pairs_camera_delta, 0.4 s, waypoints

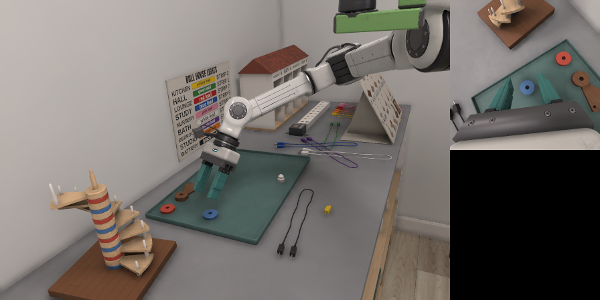R -50 107 870, -38 92 -4, -64 -23 73, 52. Base. Camera 509, -10 -92 -38

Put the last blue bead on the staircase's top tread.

position x=+6 y=+55 z=+21 | base forward=+0 left=+0 turn_left=+0.0
